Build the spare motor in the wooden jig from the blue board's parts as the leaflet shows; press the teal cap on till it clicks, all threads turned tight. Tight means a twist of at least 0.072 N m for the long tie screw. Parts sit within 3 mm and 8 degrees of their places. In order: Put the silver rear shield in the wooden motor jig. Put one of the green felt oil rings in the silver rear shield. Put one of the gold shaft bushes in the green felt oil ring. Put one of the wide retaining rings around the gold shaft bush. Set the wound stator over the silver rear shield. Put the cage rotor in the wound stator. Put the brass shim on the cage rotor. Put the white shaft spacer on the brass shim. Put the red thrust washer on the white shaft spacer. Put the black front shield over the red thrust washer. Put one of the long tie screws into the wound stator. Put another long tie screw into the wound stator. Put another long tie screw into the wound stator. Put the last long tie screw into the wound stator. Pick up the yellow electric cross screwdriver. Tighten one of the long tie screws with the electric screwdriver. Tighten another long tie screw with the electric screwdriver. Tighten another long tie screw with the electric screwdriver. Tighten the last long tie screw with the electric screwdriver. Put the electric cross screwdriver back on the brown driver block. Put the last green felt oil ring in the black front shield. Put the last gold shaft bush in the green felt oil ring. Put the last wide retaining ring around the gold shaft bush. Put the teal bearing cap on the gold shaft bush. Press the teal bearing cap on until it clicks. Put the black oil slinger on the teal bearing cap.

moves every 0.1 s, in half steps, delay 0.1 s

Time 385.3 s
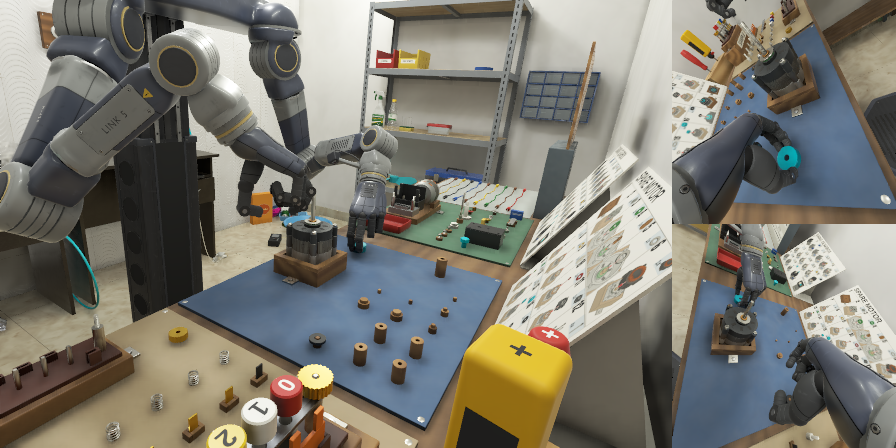C519 R477545385500600500592500540023t516521606i517574608m506544574r490540566l479539560e395542375 L513577452501600505520495598031t515477624i524432625m506431625r490460562l479461556e475548531

L494454495500504500500e539484507
L490438490500504500500r500500497l500500498e551478506
L482426481500506500500
L473418472500508500500r499499498l500499498
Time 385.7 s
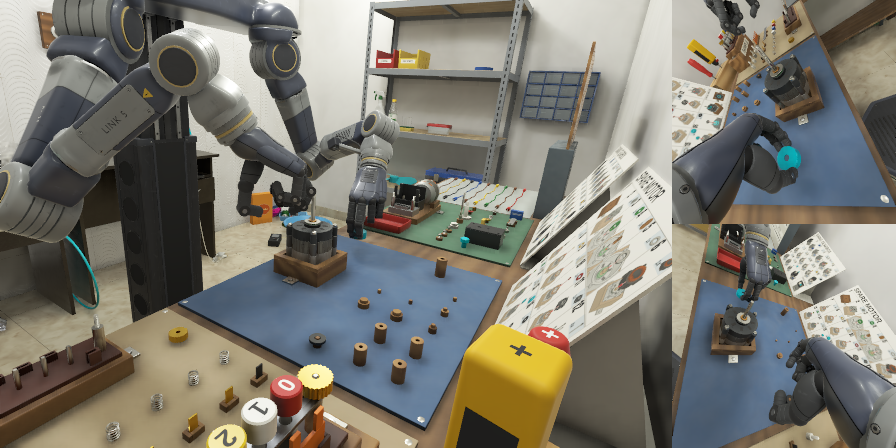C519 R477545385500600500592500540023t516521606i517574608m506544574r490540566l479539560e395541375 L512567451501600505522495597031t515478624i524432625m506431625r491460559l479460554e482545532

L465416463500508500500t501483496i499507498l500499498
L459420455500508500500
L455426449500508500500t501481495i499508498m500509497r500499499l500499499
L452430445500508500500t502479495i499510498m500510497
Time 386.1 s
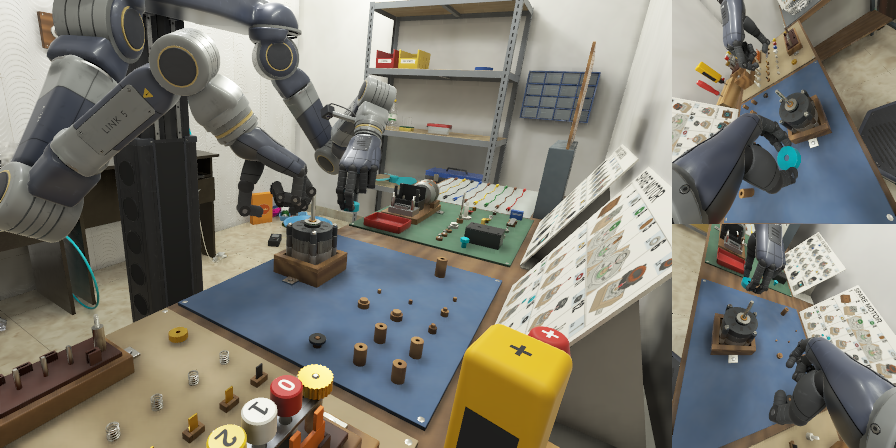C519 R477545385500600500592500540023t516521606i517574608m506544574r490540566l479539560e395541375 L505550443502600505528495596031t515478624i524432625m506431625r490459557l478459552e498538526

L451440444498508501500t502478494m500511496r500498499e562456438
L447450442498506501500
L450466445498506501500
L458486454500506500500t501485496i499507498m500508497
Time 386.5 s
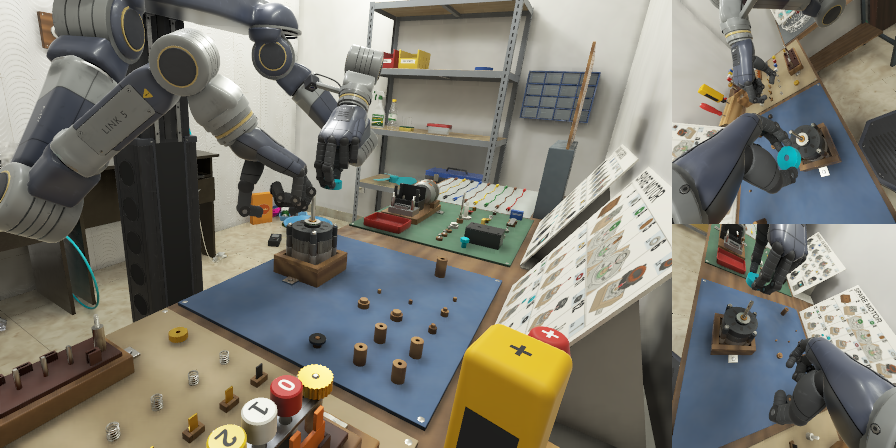C519 R477545385500600500592500540023t516521606i517574608m506544574r490540566l479539560e395542375 L495536431502600505534494594030t515477624i524432625m506431625r490458556l478458551e511529513

L471504469t501485497
L485516486497502499500
L493516497
Lm500507498
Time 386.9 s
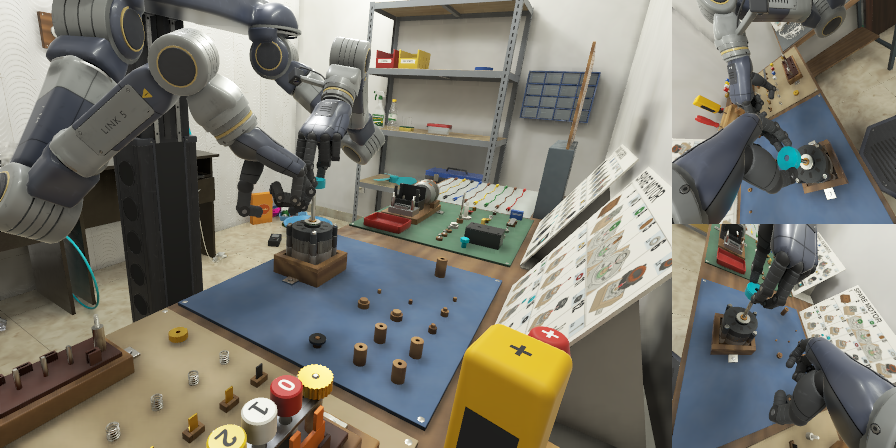C519 R477545385500600500592500540023t516521606i517574608m506544574r490540566l479539560e395542375 L488536423502600505537495593031t515478624i524433625m506432625r490457556l478458551e513528505

L499500503
hold
hold
hold
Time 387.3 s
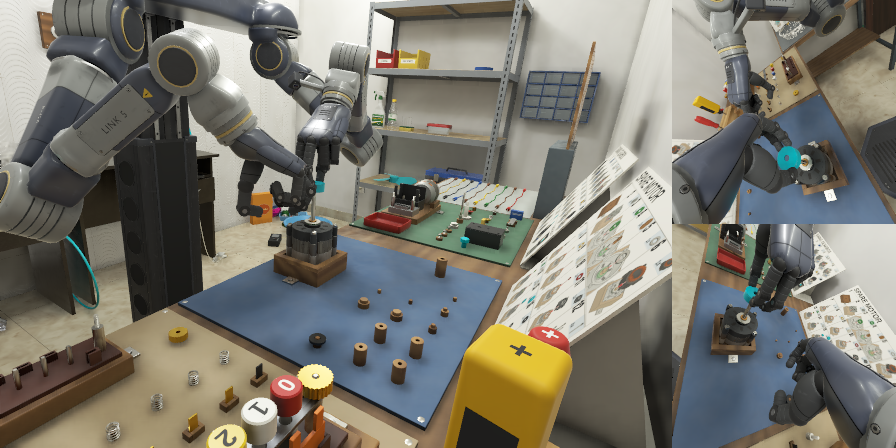C519 R477545385500600500592500540023t516521606i517574608m506544574r490540566l479539560e395542375 L488537423502600504537495593031t515478624i524433625m506431625r490457556l478458551e512528505

hold
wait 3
L498508501
L497516499
L497518499
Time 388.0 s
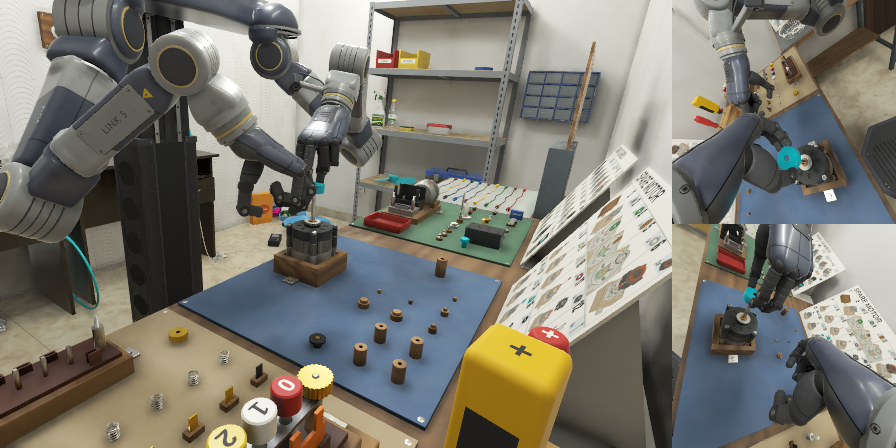C519 R477545385500600500592500540023t516521606i517574608m506544574r490540566l479539560e395542375 L488538423502600504537495593031t515478624i524433625m506431625r490457556l478458551e512529506

L498516501
L499512503
L499508503
L498506501
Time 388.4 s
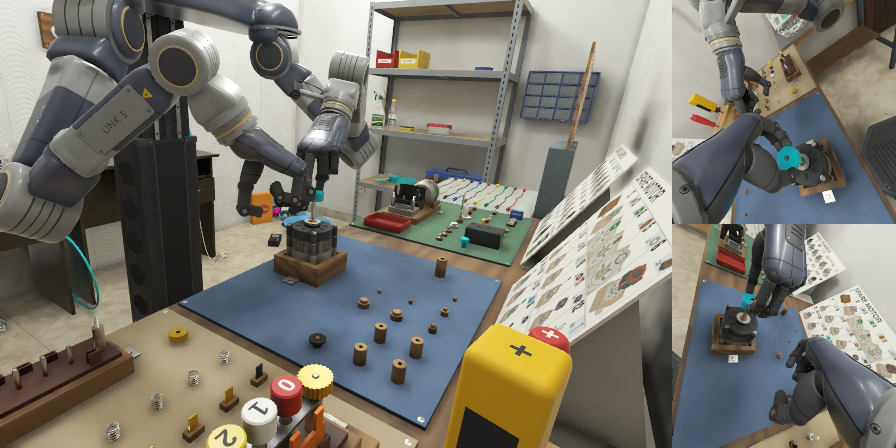C519 R477545385500600500592500540023t516521606i517574608m506544574r490540566l479539560e395542375 L488542423502600504537495593031t515478624i524433625m506431625r490457556l478458551e510531507

L498506501
L498504501
hold
hold
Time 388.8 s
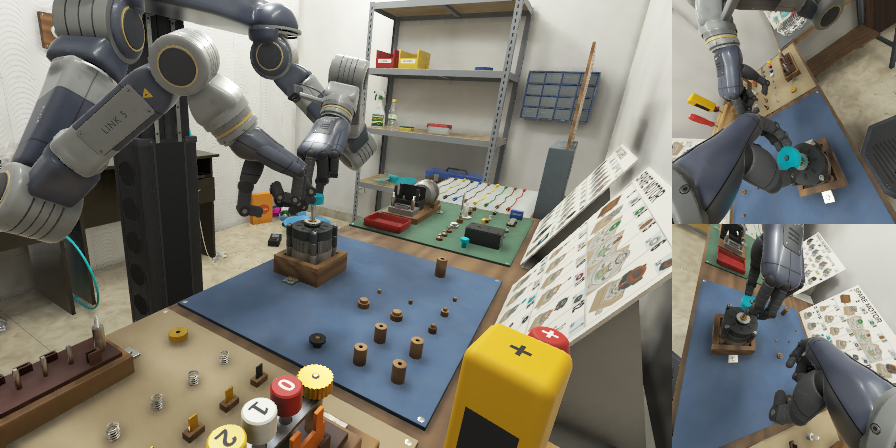C519 R477545385500600500592500540023t516521606i517574608m506544574r490540566l479539560e395542375 L488543422502600504537495593031t515478624i524433625m506431625r490457556l478458551e509532507

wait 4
L498512501
L498526501
L499538503
L499542503e483514517
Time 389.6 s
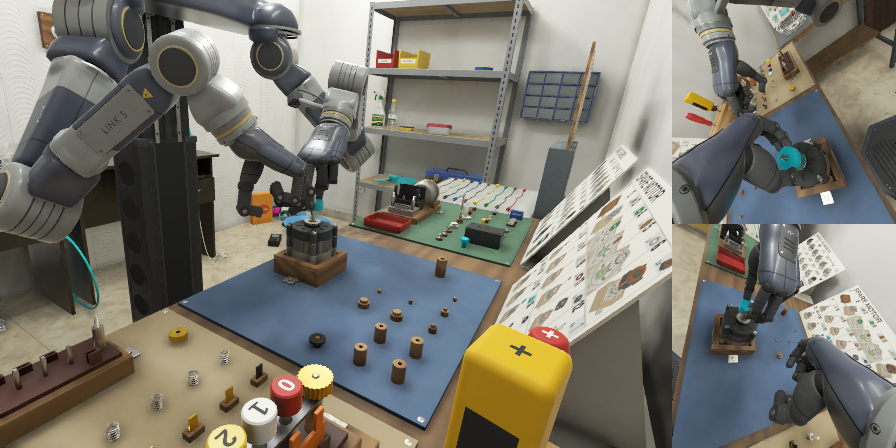C519 R477545385500600500592500540023t516521606i517574608m506544574r490540566l479539560e395542375 L488547422502600504537495593031t515478624i524433625m506431625r490457556l478458551e508533508

L497536502
L499526503
L498514501
Lt502483496i498508498
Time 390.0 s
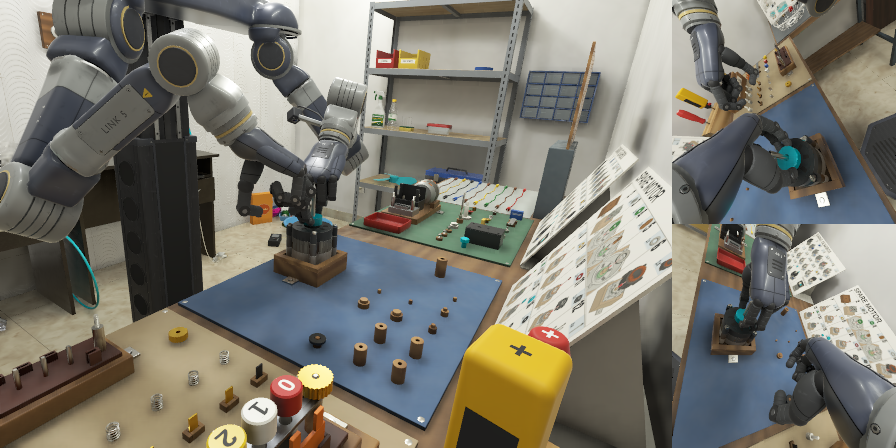C519 R477545385500600500592500540023t516521606i517574608m506544574r490540566l479539560e395541375 L488554422502600504537496593031t515478624i524432625m506431625r490457556l478458551e504536511

Lt503481495i498509498m500509497
Lt503478495i498510498m500510497
Lt502478494i498511497
hold
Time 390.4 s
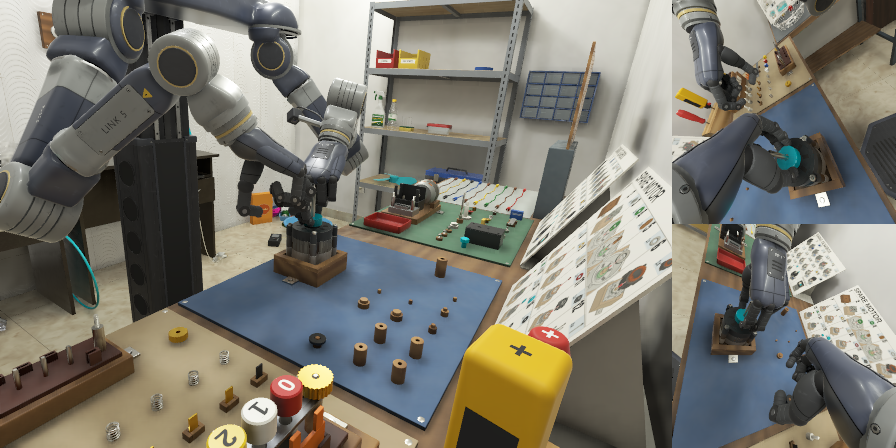C519 R477545385500600500592500540023t516521606i517574608m506544574r490540566l479539560e395542375 L488554422502600504537495593031t516477624i523432625m506431625r490457556l478458551e504536511

Lt501483496i499508498m500508497
Lt500494499i500503499m500503499
Lt500501500i500499500m500499500
Lt500502500i500498500m500498500
L499502503t500503500i500497500m500497500
L499500503500500500500t500504500i500496500m500496500
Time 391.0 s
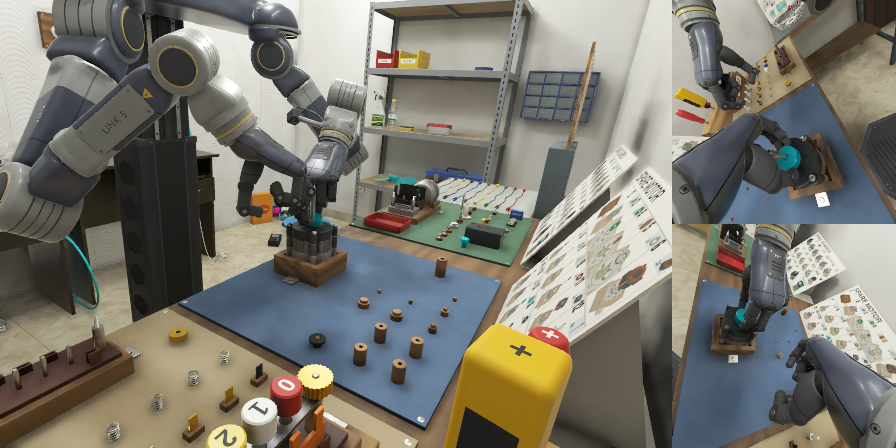C519 R477545385500600500592500540023t516521606i517574608m506544574r490540566l479539560e395542375 L488554422502600504537495593035t515479624i524430625m507429626r490457556l478458551e504537511

Lt500504500i500494500m500495500r500501502l501502502
Lt500502500r500502506l501503503
Lr500502506l500502505
L498498501r500500502
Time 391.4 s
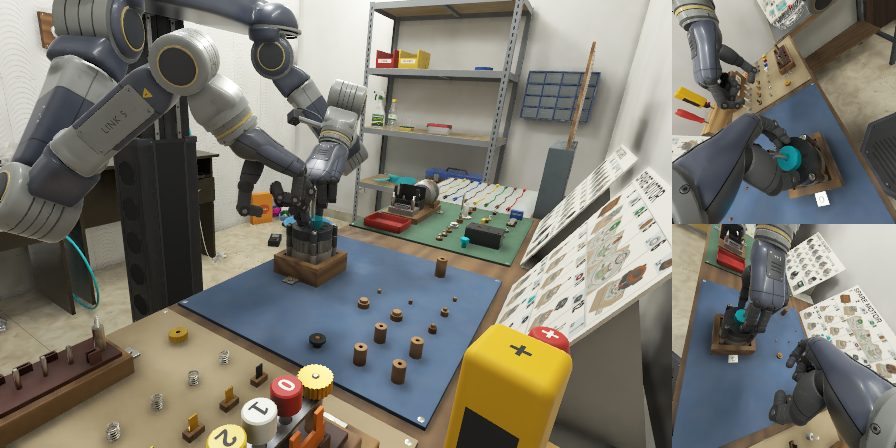C519 R477545385500600500592500540023t516521606i517574608m506544574r490540566l479539560e395541375 L488554422502600505537495593044t515483624i524424625m507424626r490459559l479460553e504537512

Lr500500502l500500502
Lr500500502l501500502
hold
Lr500500502l501500502
Lr500500502
L499490503498500501500l500500501
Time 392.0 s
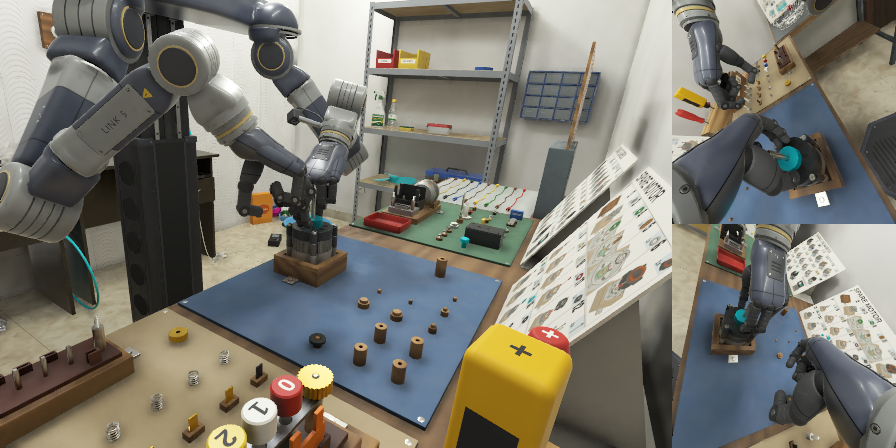C519 R477545385500600500592500540023t516521606i517574608m506544574r490540566l479539560e395542375 L488554422502600505537495593045t515483624i524423625m507424626r490459564l479461558e504537512

L499482503494500502500l500500501
L501480504492500503500
L499482506494500502500
hold
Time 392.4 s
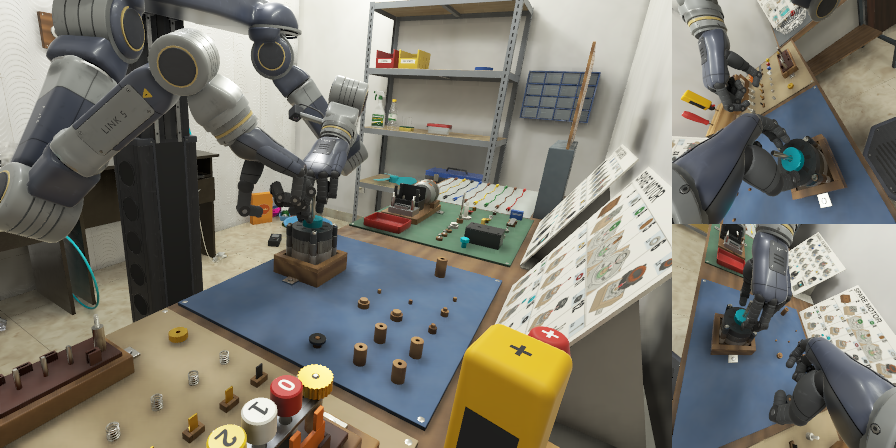C519 R477545385500600500592500540023t516521606i517574608m506544574r490540566l479539560e395542375 L488551423501600501537499593045t515483624i524423625m507424626r490459565l479461559e504537512

hold
hold
Lt500492500i500509500m500509500
Lt500488500i500512500m500513500
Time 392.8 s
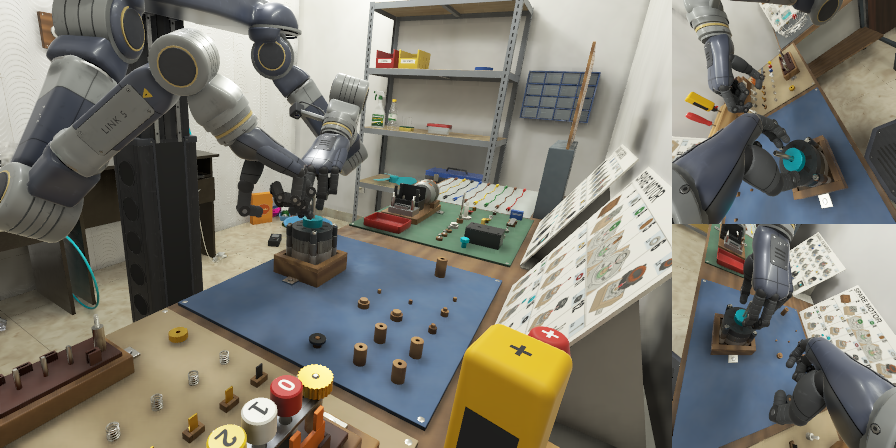C519 R477545385500600500592500540023t516521606i517574608m506544574r490540566l479539560e395542375 L488550423501600500537500593044t515483624i524424625m507424626r490459565l479461560e504537513

L498498501t500489500i500513500m500513500
Lt500490500i500506500m500506500
Lt500497500i500505500m500504500
Lt500497500
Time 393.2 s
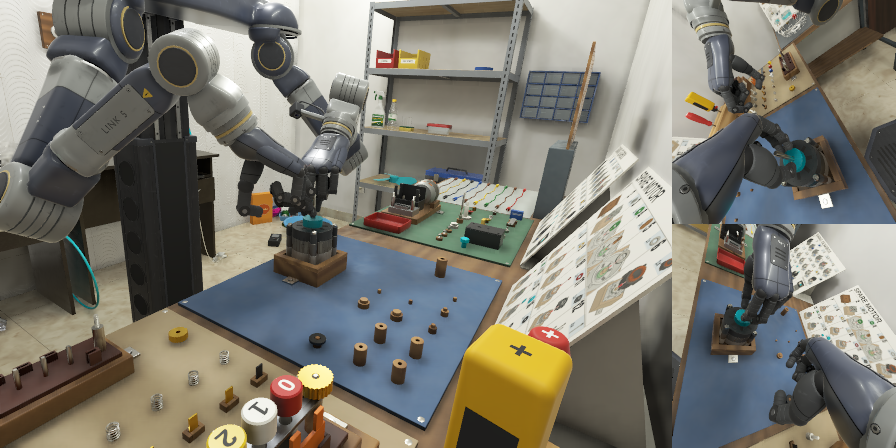C519 R477545385500600500592500540023t516521606i517574608m506544574r490540566l479539560e395542375 L488550423501600500537500593017t515469624i524437626m507438626r490459565l479461560e504537513

Lt500499499i500503499m500503499
Lt500493498i499504499m500504498r500500499l500499498
Lt500499500i500499500m500499500r500500501l500499500
Ll500500501
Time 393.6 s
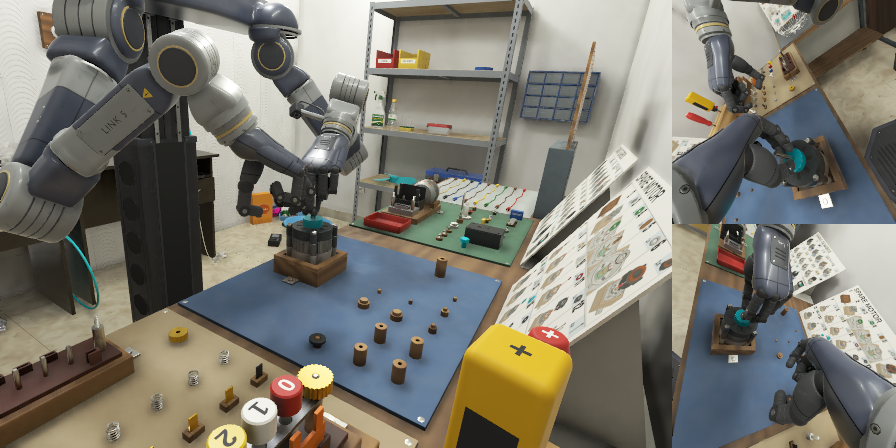C519 R477545385500600500592500540023t516521606i517574608m506544574r490540566l479539560e395542375 L488550423501600500537500593008t515465623i523442625m507442624r490459565l479461559e504537513

hold
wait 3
L498502501
L498504501
L499506503
